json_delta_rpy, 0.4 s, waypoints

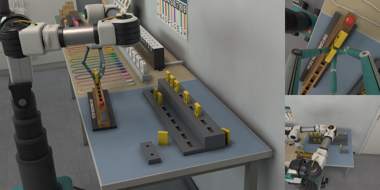R 336 56 128, -6 1 -100, 100 -7 -6, 7, tips 0 -13 199, 5 7 197, -5 7 197. Base. Camera 140 -1666 813, 21 89 -42, 97 -25 -6

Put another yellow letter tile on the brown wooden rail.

{"arm": {"position": {"x": 0.2, "y": 0.1, "z": 0.2}, "grip": 0.07, "thumb": {"thumb_x": 0.0, "thumb_y": -2.1, "thumb_z": 0.1}, "index": {"index_x": 2.9, "index_y": 1.9, "index_z": 0.2}, "middle": {"middle_x": -2.7, "middle_y": 1.9, "middle_z": 0.6}}, "base": {"forward": -0.2, "left": 0.0, "turn_left": 0.0}}
